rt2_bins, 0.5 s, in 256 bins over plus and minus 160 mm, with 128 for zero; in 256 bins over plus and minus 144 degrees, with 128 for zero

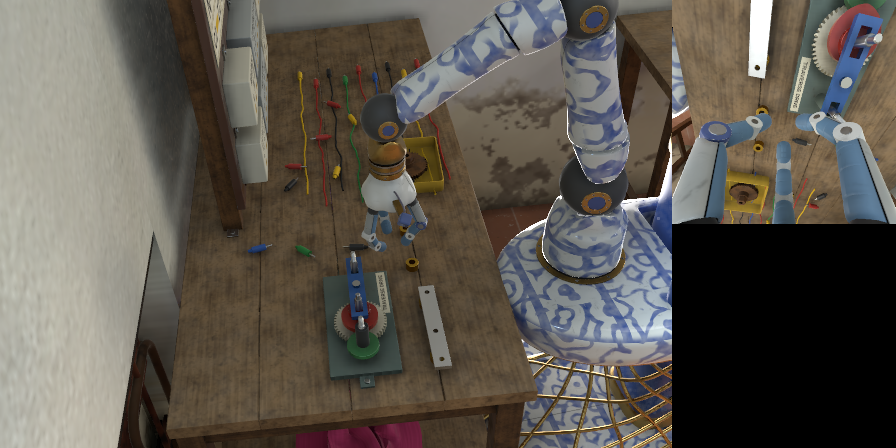R 411 -25 117, -1 0 -100, 90 -44 -1, 33, tips 0 -25 146, 21 12 146, -22 12 146. Base. Camera 605 931 1037, -8 -74 -67, -98 18 -8

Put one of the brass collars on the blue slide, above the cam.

0 97 109 72 128 128 120 191 128 125 129 132 131 130 125 130 130 128 128 128
